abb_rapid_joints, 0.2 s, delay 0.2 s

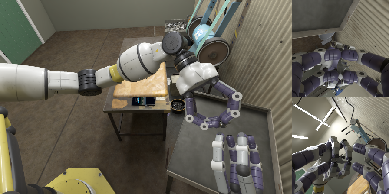R joints 13 2 33 110 -75 70 -106, 717 -418 759, 64 64 43, 68 -20 -71, 69, tips 29 -48 234, 29 47 234, -29 47 234, -29 -47 234. L joints 67 -12 -39 66 -104 78 5, 746 -354 752, -13 -84 -52, 69 -46 56, 0, tips 29 13 210, 29 -10 210, -29 -17 211, -29 18 210. Torso joints 307. Camera 384 -423 1209, 39 56 -73, 78 -62 -6
T_ROB_R: MoveAbsJ [12.9,1.8,32.8,110.3,-74.8,69.7,-105.7], vmax, fine, tool0;
T_ROB_R: g_MoveTo 68.7;
T_ROB_R: Set_thumb [29.5,-47.7,233.8];
T_ROB_R: Set_index [29.5,46.6,234.0];
T_ROB_R: Set_middle [-29.5,46.6,234.0];
T_ROB_R: Set_ring [-29.5,-46.7,234.0];
T_ROB_L: MoveAbsJ [66.8,-11.8,-38.6,66.0,-104.0,78.4,5.4], vmax, fine, tool0;
T_ROB_L: g_MoveTo 0.0;
T_ROB_L: Set_thumb [29.5,12.9,210.1];
T_ROB_L: Set_index [29.5,-9.8,210.1];
T_ROB_L: Set_middle [-29.5,-16.8,210.5];
T_ROB_L: Set_ring [-29.5,18.2,210.2];
Set_torso [307.2];

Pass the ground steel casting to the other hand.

T_ROB_R: MoveAbsJ [14.4,1.3,30.4,111.0,-77.8,67.4,-104.6], vmax, fine, tool0;
T_ROB_R: g_MoveTo 67.6;
T_ROB_R: Set_thumb [29.5,-47.1,234.8];
T_ROB_R: Set_index [29.5,46.0,234.9];
T_ROB_R: Set_middle [-29.5,46.0,234.9];
T_ROB_R: Set_ring [-29.5,-46.0,234.9];
T_ROB_L: g_MoveTo 0.5;
T_ROB_L: Set_thumb [29.5,11.6,210.0];
T_ROB_L: Set_index [29.5,-7.8,209.1];
T_ROB_L: Set_middle [-29.5,-13.7,208.9];
T_ROB_L: Set_ring [-29.5,15.5,208.9];
